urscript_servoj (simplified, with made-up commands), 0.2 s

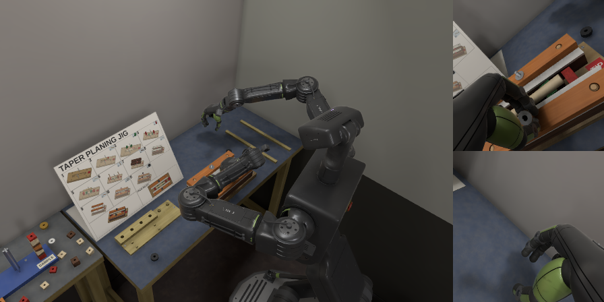R joints 109 45 -119 86 77 -48 49, 619 -271 137, 0 0 -100, 100 -1 0, 41, tips 15 19 124, 24 75 125, 6 74 126, -10 40 66, -21 39 59. L joints 82 8 -89 115 46 -97 95, 389 -77 103, 0 -1 -100, -99 16 0, 6, tips 16 -35 123, 23 -57 125, 6 -55 125, -10 -42 58, -22 -41 53. Torso joints 429. Base. Camera -57 835 1204, 34 -64 -68, -85 -52 7
right: servoj([1.9103, 0.7901, -2.0796, 1.4945, 1.3426, -0.8423, 0.8566])
right: rq_move(147)
right: set_thumb([0.015, 0.019, 0.124])
right: set_index([0.024, 0.075, 0.125])
right: set_middle([0.006, 0.074, 0.126])
right: set_ring([-0.010, 0.040, 0.066])
right: set_little([-0.021, 0.039, 0.059])
left: servoj([1.4381, 0.1379, -1.5581, 2.0154, 0.8026, -1.6919, 1.6574])
left: rq_move(239)
left: set_thumb([0.016, -0.035, 0.123])
left: set_index([0.023, -0.057, 0.125])
left: set_middle([0.006, -0.055, 0.125])
left: set_ring([-0.010, -0.042, 0.058])
left: set_little([-0.022, -0.041, 0.053])
set_torso([0.429])
set_base([0.000, 0.000, 0.0000])

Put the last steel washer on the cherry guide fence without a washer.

right: rq_move(146)
right: set_index([0.023, 0.075, 0.126])
right: set_middle([0.006, 0.075, 0.126])
right: set_ring([-0.010, 0.041, 0.066])
left: rq_move(248)
left: set_thumb([0.015, -0.036, 0.125])
left: set_index([0.024, -0.055, 0.126])
left: set_middle([0.006, -0.051, 0.126])
left: set_ring([-0.010, -0.040, 0.066])
left: set_little([-0.021, -0.039, 0.059])
set_base([0.000, 0.000, 0.0004])
